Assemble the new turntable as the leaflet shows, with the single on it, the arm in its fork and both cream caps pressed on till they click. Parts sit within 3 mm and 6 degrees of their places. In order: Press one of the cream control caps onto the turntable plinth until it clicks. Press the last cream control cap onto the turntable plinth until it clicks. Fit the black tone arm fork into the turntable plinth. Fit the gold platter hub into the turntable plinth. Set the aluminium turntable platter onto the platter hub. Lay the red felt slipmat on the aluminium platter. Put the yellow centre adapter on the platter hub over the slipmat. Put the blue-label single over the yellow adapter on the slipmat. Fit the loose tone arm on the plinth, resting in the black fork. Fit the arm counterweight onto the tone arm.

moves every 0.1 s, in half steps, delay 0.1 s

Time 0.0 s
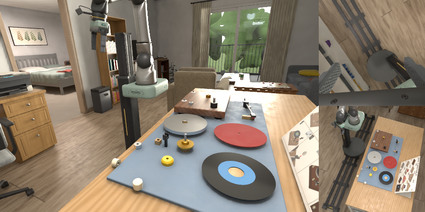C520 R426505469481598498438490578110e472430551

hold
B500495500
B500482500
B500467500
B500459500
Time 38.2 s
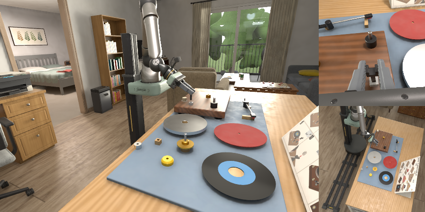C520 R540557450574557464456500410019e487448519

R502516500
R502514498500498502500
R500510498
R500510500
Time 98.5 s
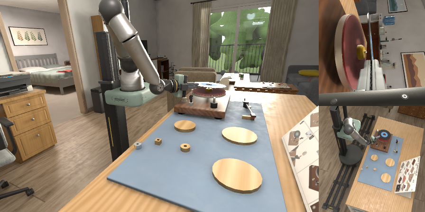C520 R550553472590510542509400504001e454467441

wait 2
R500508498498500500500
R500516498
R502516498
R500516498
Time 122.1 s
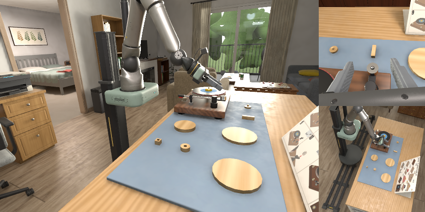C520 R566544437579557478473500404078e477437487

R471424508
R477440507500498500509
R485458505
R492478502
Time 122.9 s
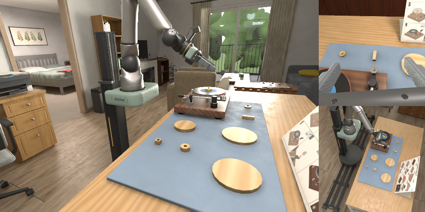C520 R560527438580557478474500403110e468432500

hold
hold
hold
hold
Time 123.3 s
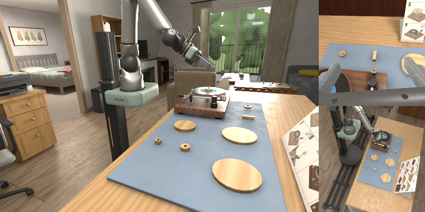C520 R560527439580557478474500403110e468432500

hold
hold
hold
hold
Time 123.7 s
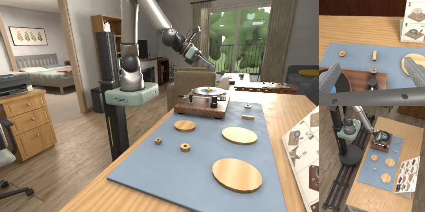C520 R560527439580557478474500403110e468432500

done
